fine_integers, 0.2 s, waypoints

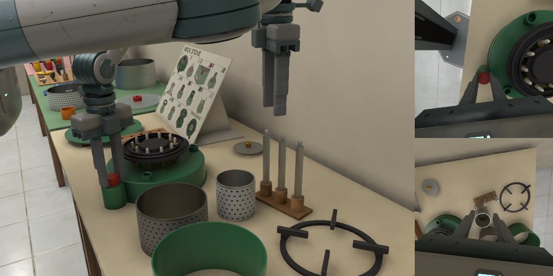R 654 -181 1040, 0 0 -100, -9 -100 0, 54. L 306 -48 871, 0 0 -100, 86 52 -1, 31. Base. Camera 321 -879 1274, 24 90 -37, 96 -28 -5
65432,-18052,104033,-31359,1443,35,5434,30591,-4778,87095,-15410,-27357,82,3148,0,0,0

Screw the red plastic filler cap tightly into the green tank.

65475,-18052,104033,-31369,1444,32,5434,30638,-4678,86950,-22237,-22127,72,2353,0,-4,3
